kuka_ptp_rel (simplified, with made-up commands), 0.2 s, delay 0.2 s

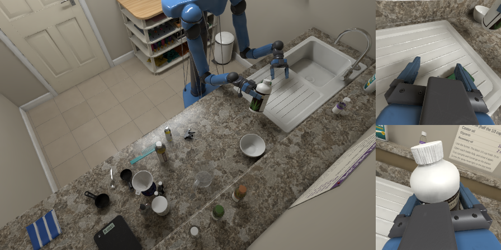R joints -2 19 115 10 -44 -34, 706 -166 196, 99 16 1, 13 -88 45, 89. L joints 4 19 118 33 -85 -25, 634 131 95, 71 -50 -50, -58 -82 0, 88. Torso joints 583. Base. Camera 1102 -990 1215, -43 29 -86, 61 79 -4

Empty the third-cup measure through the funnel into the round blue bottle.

R: PTP_REL {A1 5.63, A2 0.97, A3 3.45, A4 4.66, A5 -6.09, A6 0.58}
R: GRIP(83.1)
